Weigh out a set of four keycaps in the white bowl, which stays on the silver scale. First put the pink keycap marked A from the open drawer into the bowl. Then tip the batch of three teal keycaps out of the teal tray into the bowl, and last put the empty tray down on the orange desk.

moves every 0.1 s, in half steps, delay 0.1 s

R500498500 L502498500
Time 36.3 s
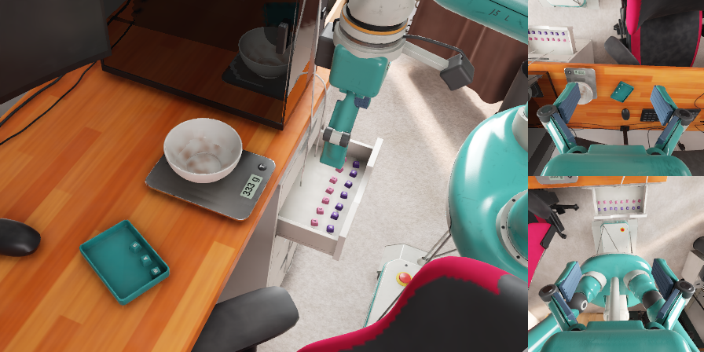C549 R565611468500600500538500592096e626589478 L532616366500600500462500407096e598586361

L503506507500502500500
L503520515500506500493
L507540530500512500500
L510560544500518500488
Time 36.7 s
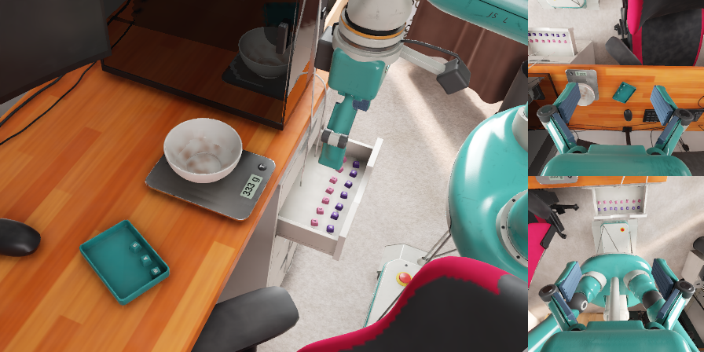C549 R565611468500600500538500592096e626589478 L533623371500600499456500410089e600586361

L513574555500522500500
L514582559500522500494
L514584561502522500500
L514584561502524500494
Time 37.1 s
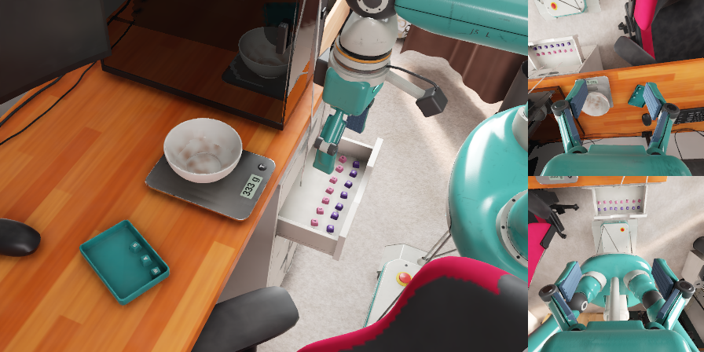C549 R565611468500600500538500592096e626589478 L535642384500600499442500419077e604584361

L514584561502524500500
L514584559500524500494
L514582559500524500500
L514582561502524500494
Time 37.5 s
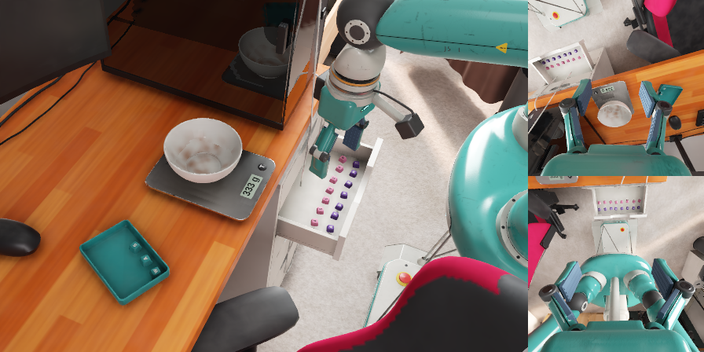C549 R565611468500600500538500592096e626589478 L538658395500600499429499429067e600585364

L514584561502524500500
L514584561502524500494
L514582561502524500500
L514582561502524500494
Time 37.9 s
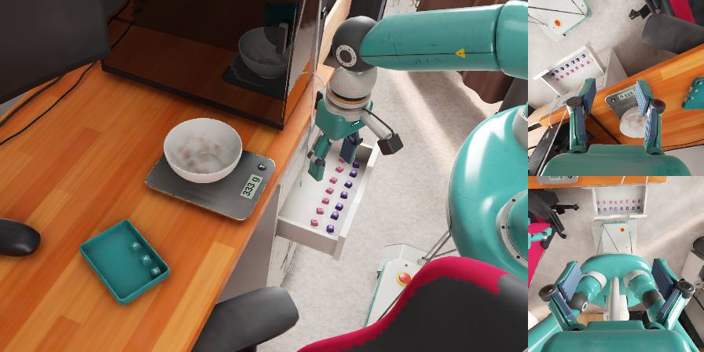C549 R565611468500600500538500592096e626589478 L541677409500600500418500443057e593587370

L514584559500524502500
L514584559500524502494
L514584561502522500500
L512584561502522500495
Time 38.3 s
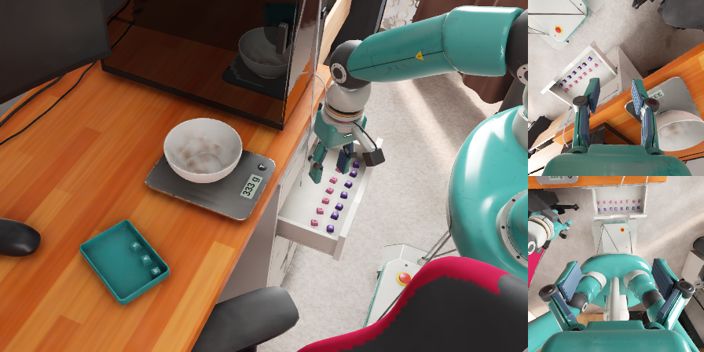C549 R565611468500600500538500592096e626589478 L543696422500600499409500458045e582593381

L512586557502524500500
L513586555502524500496
L513588553500522500500
L511590551500520500497
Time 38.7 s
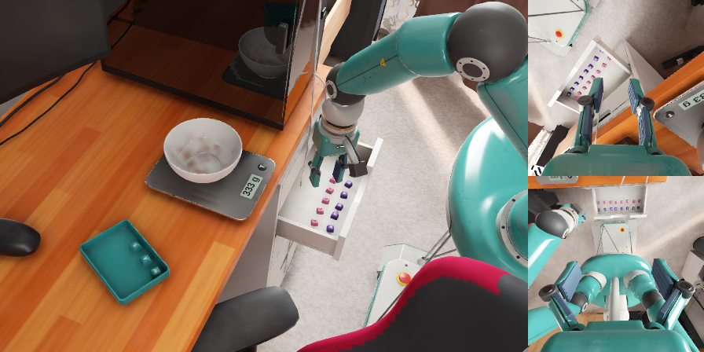C549 R565611468500600500538500592096e626589478 L546715434500600499403500475037e572603395

L510592548502520500500
L510592544502520502500
R502496498 L509594542502518502500
L510596538502516500496
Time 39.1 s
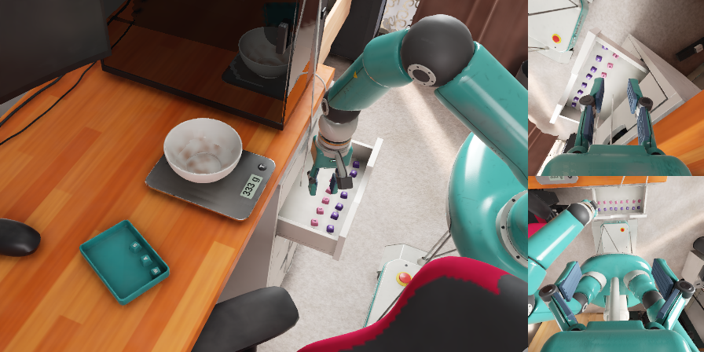C549 R565611468500600500538500592096e626589478 L548736444500600500401500489034e564618408

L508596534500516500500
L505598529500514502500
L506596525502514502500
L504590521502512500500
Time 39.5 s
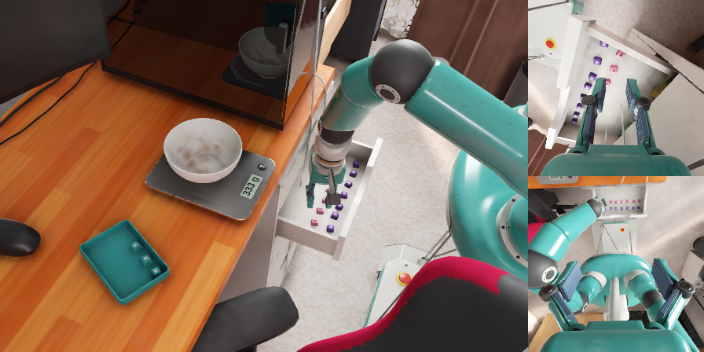C549 R565611468500600500538500592096e626589478 L550758451500600500400500500030e560637417

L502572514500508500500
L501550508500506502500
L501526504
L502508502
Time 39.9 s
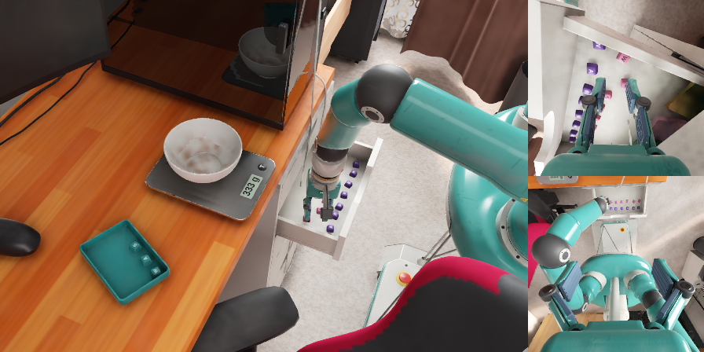C549 R565611468500600500538500592096e626589478 L550771453500600500400500505030e559648421

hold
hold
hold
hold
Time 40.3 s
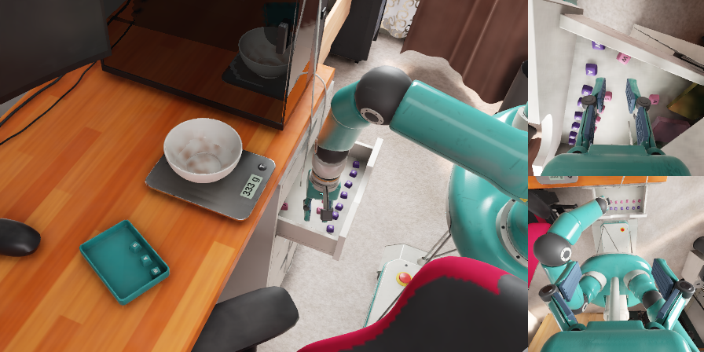C549 R565611468500600500538500592096e626589478 L550771453500600500400500505030e559648421

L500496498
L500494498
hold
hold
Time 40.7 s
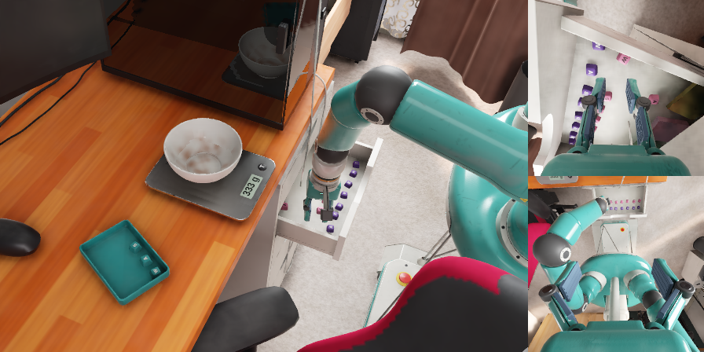C549 R565611468500600500538500592096e626589478 L550770453500600500400500505030e559648421

hold
L500496502498506502500
L498492502495512503500
L498490502493518507500
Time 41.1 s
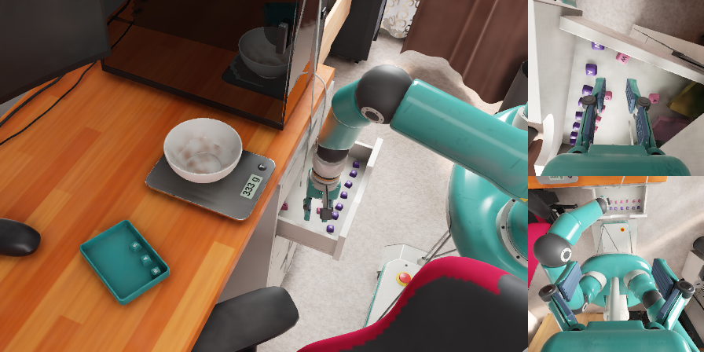C549 R565611468500600500538500592096e626589478 L550770453499600498400499509030e559648422

L497488504490524510500
L499488504488528512500
L497488504488530512500
L499490504488532510500
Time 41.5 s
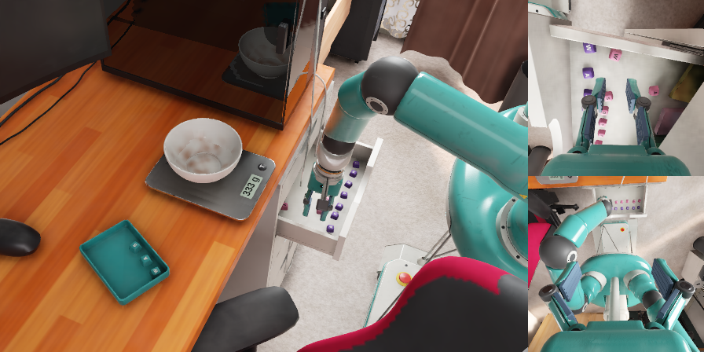C549 R565611468500600500538500592096e626589478 L549768454488599490406492532030e562646426

L500490502488532510500
L501490504488532510500
L501492504488530510500
L499494504488530512500
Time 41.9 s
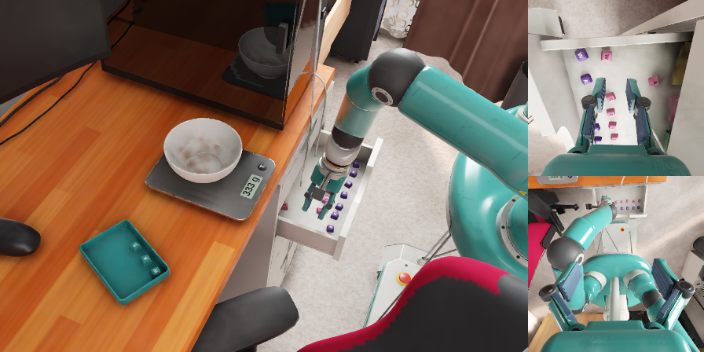C549 R565611468500600500538500592096e626589478 L549766455480597486415489552030e565646430

L499494504488532512500
L499494506490532512500
L499494506490532512500
L499496506490532512500
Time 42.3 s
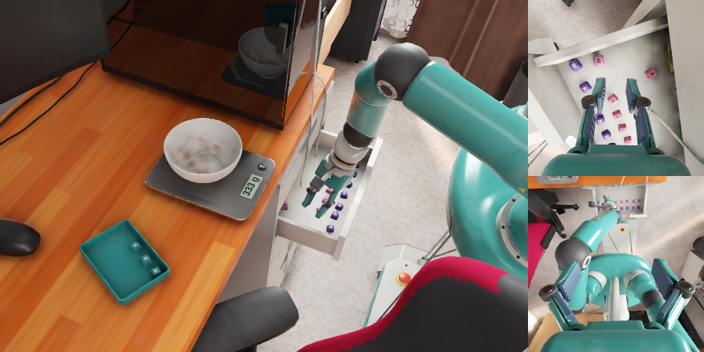C549 R565611468500600500538500592096e626589478 L549766456467593485431488571030e568646434

L497498506490530512500
L495498505490530512500
L495498507491530515500
L493500507491530515500
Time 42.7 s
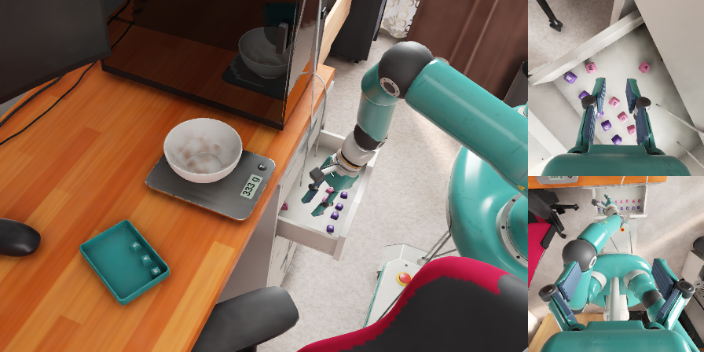C549 R565611468500600500538500592096e626589478 L547766458453588487453488587030e570648437

L490500508491530517500
L488500510491528517500
L488502510491528519500
L486504512490528521500
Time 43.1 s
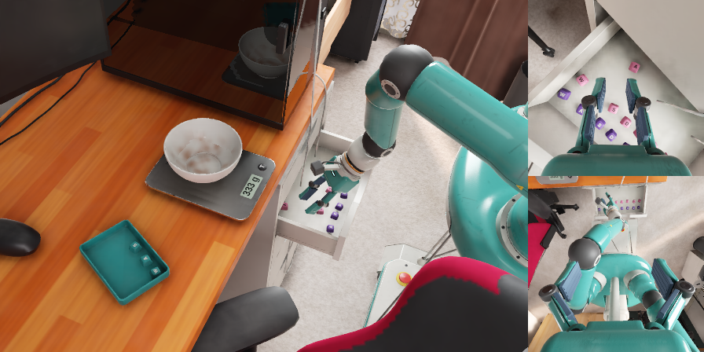C549 R565611468500600500538500592096e626589478 L545767459442581492472489595030e572652439

L482504511490528521500
L478506512490526523500
L475506514490524523500
L473506514490520523500
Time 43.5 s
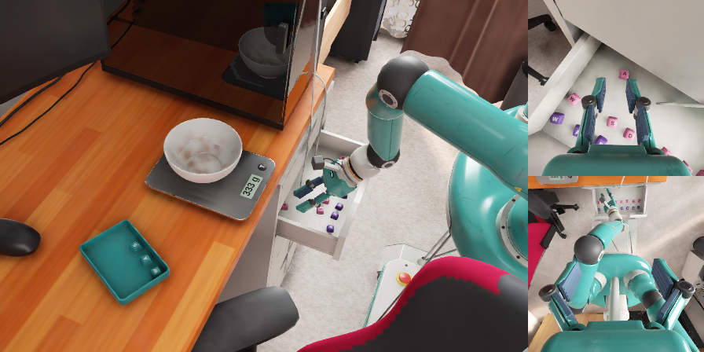C549 R565611468500600500538500592096e626589478 L540768462429570499492494600030e572659441

L474506512490518523500
L480506509493514519500
L486502508496508513500
L493498505
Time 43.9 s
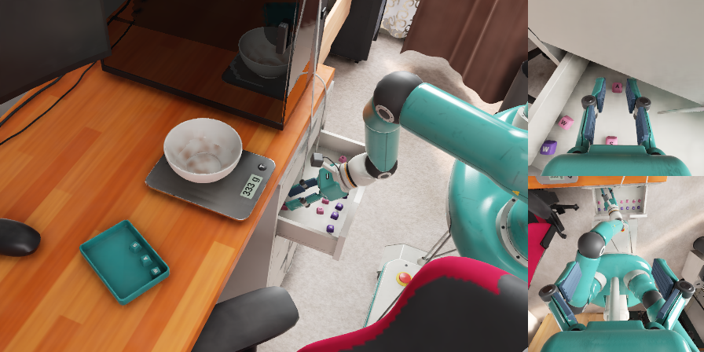C549 R565611468500600500538500592096e626589478 L536770465420560502503500600030e572667441

L498498500500502502500
hold
hold
L500498500
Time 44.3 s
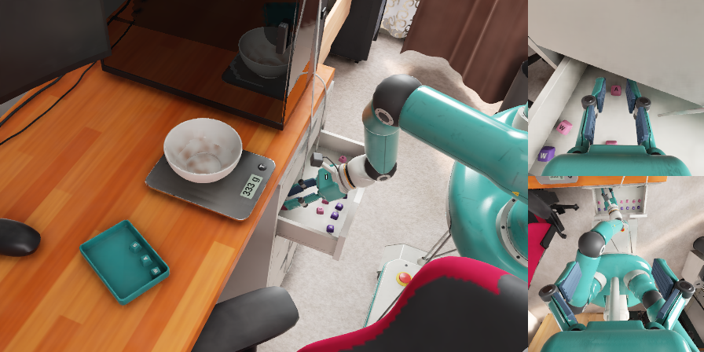C549 R565611468500600500538500592096e626589478 L535770465420559503504500600030e572667440

L500500500
L498504500
L496508501
L496508501
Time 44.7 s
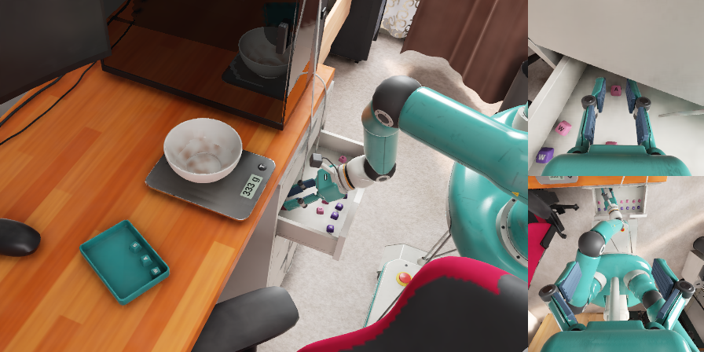C549 R565611468500600500538500592096e626589478 L535771465420560503504500600030e572669440

L496508501
L496506501
L496506501
L498506500
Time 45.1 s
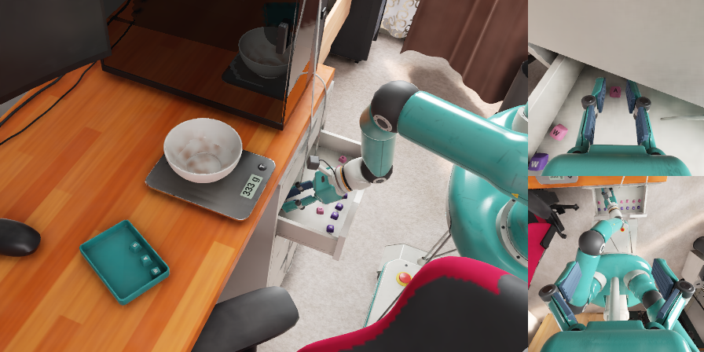C549 R565611468500600500538500592096e626589478 L533774465420560503504500600030e572671440

L500506500
L500506500
L500506500
L500506498
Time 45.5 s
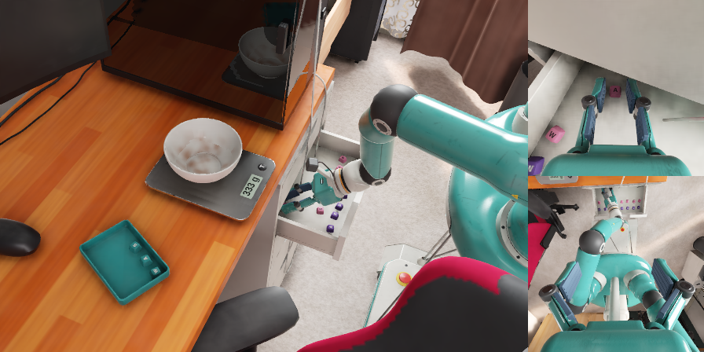C549 R565611468500600500538500592096e626589478 L533776465420560503504500600030e572673439

L500504500
L500504500
L500498500
hold
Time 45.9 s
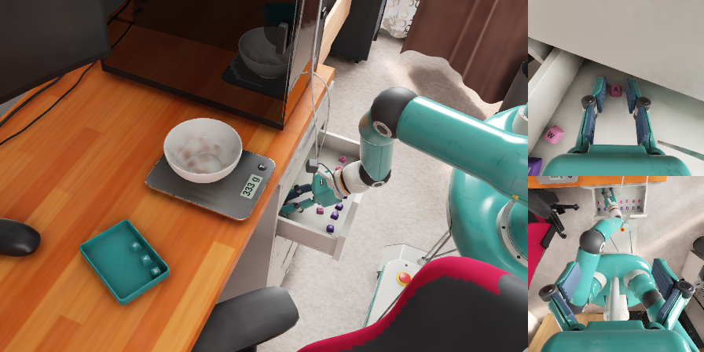C549 R565611468500600500538500592096e626589478 L533776465420559503504500600030e572674439

hold
hold
hold
hold
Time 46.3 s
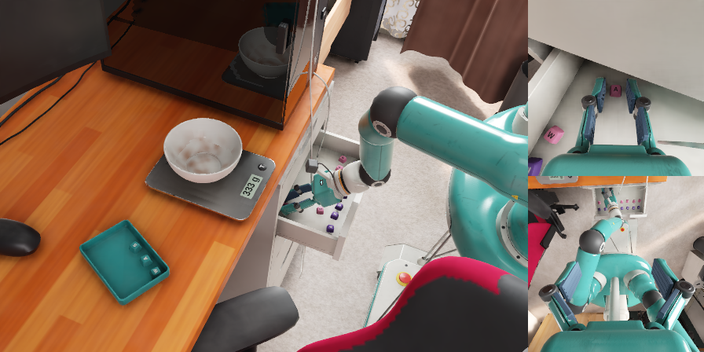C549 R565611468500600500538500592096e626589478 L533776465420559503504500600030e572673439

L500498500500500500490
L500498500500500500490
L500498500500500500490
L500498500500500500489
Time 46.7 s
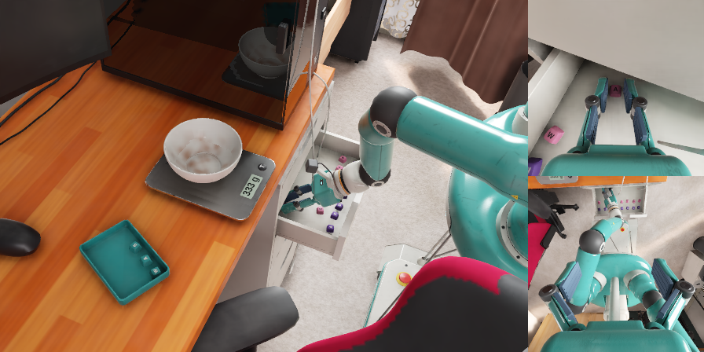C549 R565611468500600500538500592096e626589478 L533776465420559503504500600018e572673439

hold
hold
hold
L500498498500500500494
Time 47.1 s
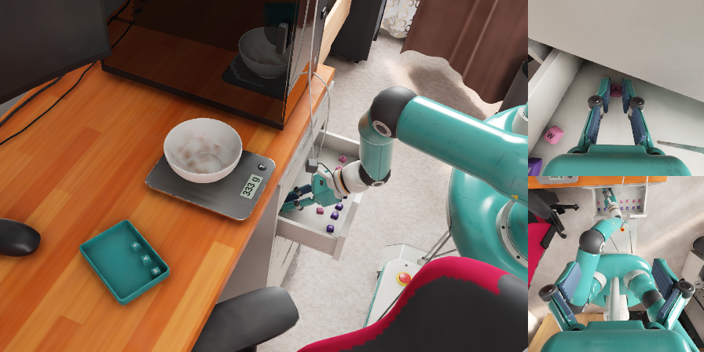C549 R565611468500600500538500592096e626589478 L533776465420559503504500600017e572673439

hold
hold
hold
hold
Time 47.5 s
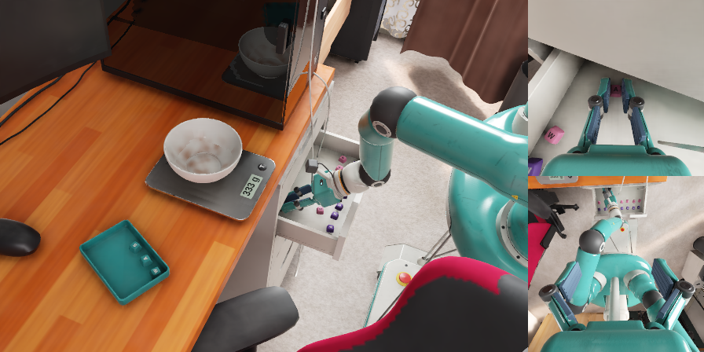C549 R565611468500600500538500592096e626589478 L533776465420559503504500600017e572673439

hold
hold
hold
hold
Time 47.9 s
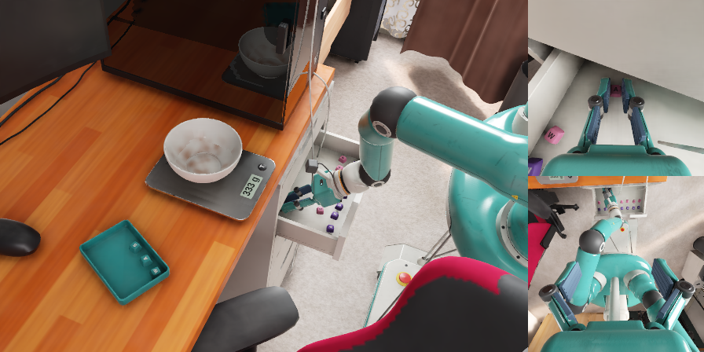C549 R565611468500600500538500592096e626589478 L533776465420559503504500600017e572673439

hold
hold
hold
hold
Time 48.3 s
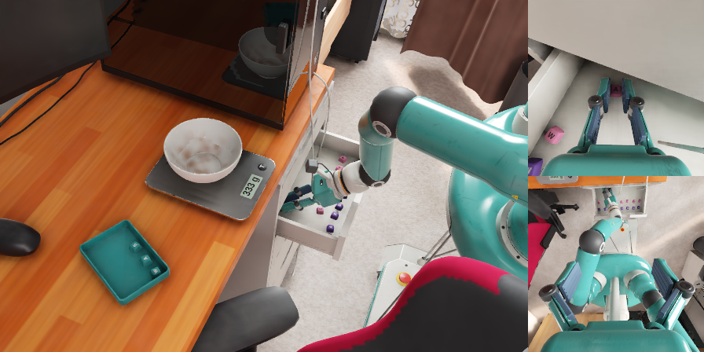C549 R565611468500600500538500592096e626589478 L533776465420559503504500600017e572673439

hold
L504486499500498498500
L511476498503498494500
L515470495506496489500
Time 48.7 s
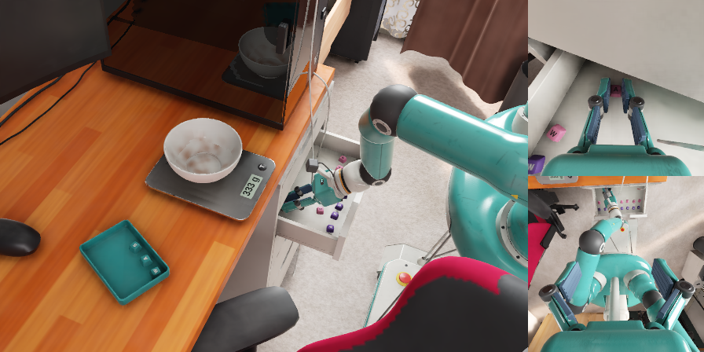C549 R565611468500600500538500592096e626589478 L534774465421561503503499600017e572670440

L520472489505492483500
L523470484504488478500
L526466480504488476500
L527462472500486478500
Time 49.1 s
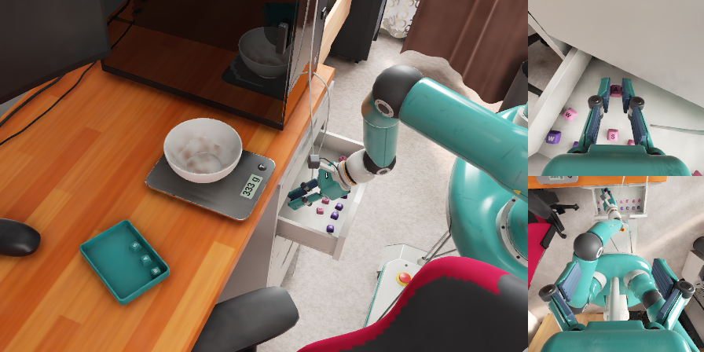C549 R565611468500600500538500592096e626589478 L539767462430572500495495600017e570658439

L528456466493486481500
L527446462489484484500
L521436459488480486500
L516422456488474486500
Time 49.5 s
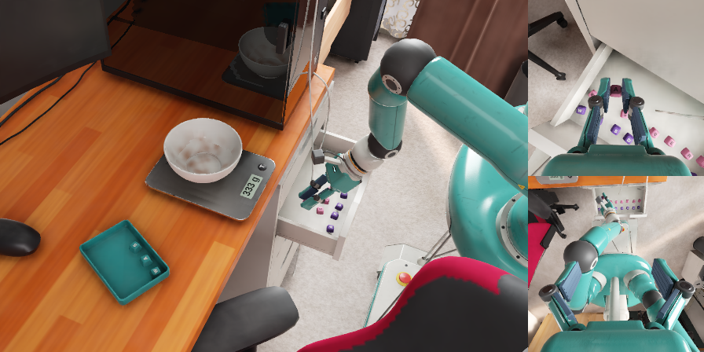C549 R565611468500600500538500592096e626589478 L545755452442580486481503598017e571642436

L510412457491472484500
L503404460495470481500
L497400461500470480500
L488398463504474478500
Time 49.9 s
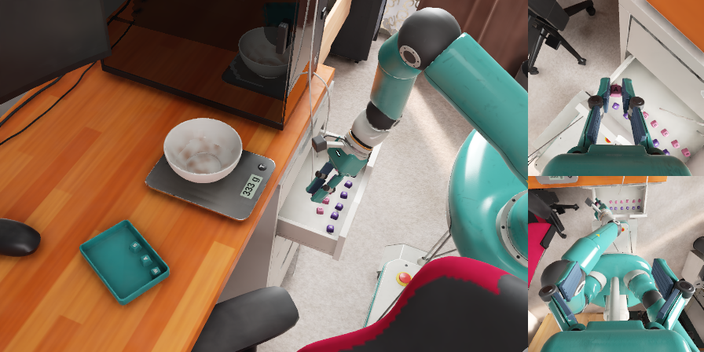C549 R565611468500600500538500592096e626589478 L546737445456586475464509593017e573622427

L480400466508478475500
L467402470515482474500
L456406474519486475500
L447410480522490478500
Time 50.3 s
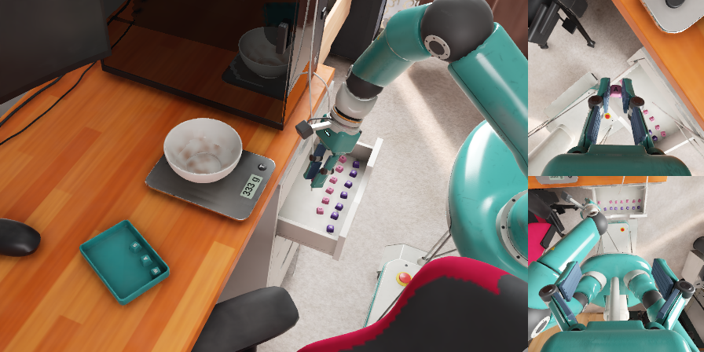C549 R565611468500600500538500592096e626589478 L539716439476595479453507588017e573607408

L440414485524492480500
L433418488523492484500
L426422491520490489500
L421428496517488493500
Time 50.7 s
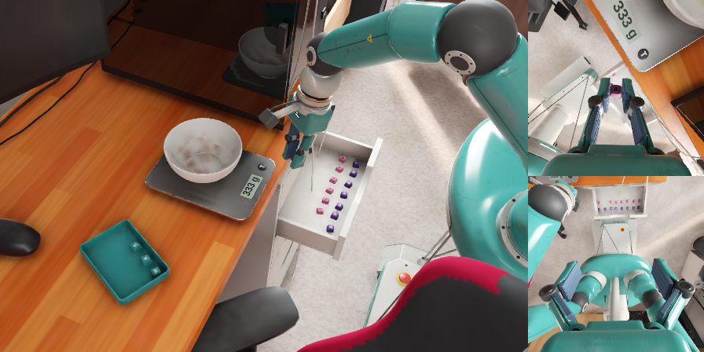C549 R565611468500600500538500592096e626589478 L525699436489599495447499585017e573602395

L417434500515488497500
L411448500512488502500
L404464501509486504500
L401494499507486505500
